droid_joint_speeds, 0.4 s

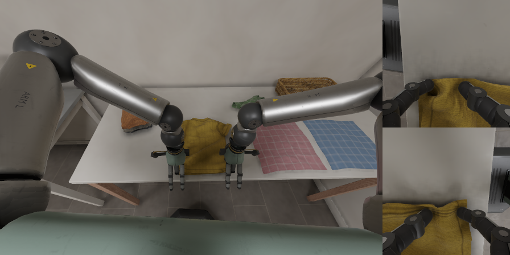R joints 101 35 -120 127 -65 -5 -6, 382 -155 19, -3 1 -100, -100 -8 3, 30, tips 0 -27 144, 23 102 129, 0 21 146, -23 101 130. L joints 105 17 -123 124 -58 -2 16, 368 75 19, -3 0 -100, 100 7 -3, 31, tips 0 25 144, 23 -102 129, 0 -24 146, -23 -102 129. Torso joints 693. Base. Camera 129 3 613, 61 3 -79, 4 -100 0

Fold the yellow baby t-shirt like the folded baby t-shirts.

[0.02, 0.00, -0.03, 0.03, 0.02, 0.00, 0.02, 0.62, 0.000, -0.015, -0.001, 0.000, 0.000, 0.000, 0.000, 0.014, 0.000, 0.000, 0.000, 0.000, 0.01, 0.01, 0.00, 0.03, 0.00, -0.01, 0.02, 0.60, 0.000, 0.020, -0.001, 0.000, 0.000, 0.000, 0.000, -0.011, 0.000, 0.000, 0.000, 0.000, -0.003, 0.000, 0.000, 0.000]
